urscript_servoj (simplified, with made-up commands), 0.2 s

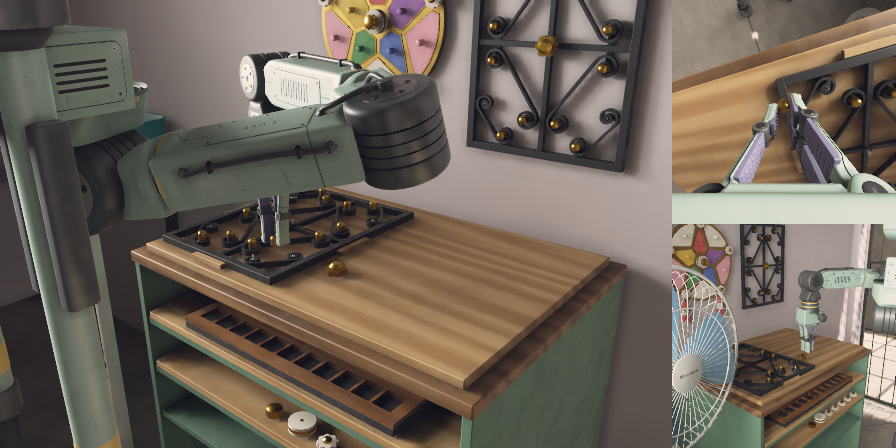R joints 69 100 -77 141 107 -91 89, 519 14 97, 0 -1 -100, 28 96 -1, 13. Torso joints 621. Base. Camera -136 -697 477, 70 62 -36, 66 -75 -2
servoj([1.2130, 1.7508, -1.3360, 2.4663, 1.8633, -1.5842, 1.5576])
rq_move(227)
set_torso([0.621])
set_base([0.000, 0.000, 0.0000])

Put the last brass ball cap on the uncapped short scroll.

servoj([1.0447, 1.7792, -1.3739, 2.4315, 1.8525, -1.5390, 1.6864])
rq_move(242)
set_torso([0.619])
